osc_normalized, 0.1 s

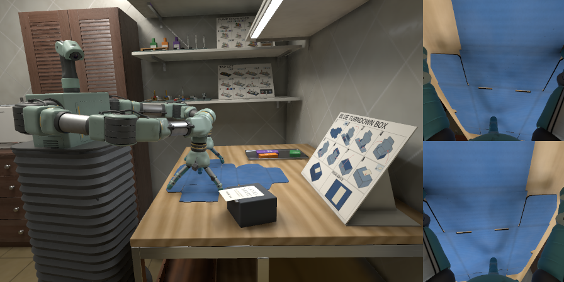R 560 -30 856, -11 4 -99, -93 36 12, 142, tips 0 -110 127, 96 55 129, -96 55 129. L 518 232 856, -9 -7 -99, 77 63 -12, 142, tips 0 110 127, 95 -55 129, -95 -55 129. Base. Camera 827 -903 1218, -22 96 -20, 98 22 -4

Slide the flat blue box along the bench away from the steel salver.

[-0.087, -0.017, 0.001, -0.004, -0.001, 0.004, -1.00, 0.000, 0.000, 0.000, 0.000, 0.000, 0.000, 0.000, 0.000, 0.000, -0.084, -0.017, 0.000, -0.009, -0.006, 0.020, -1.00, 0.000, 0.000, 0.000, 0.000, 0.000, 0.000, 0.000, 0.000, 0.000, 0.000, 0.000, 0.000]
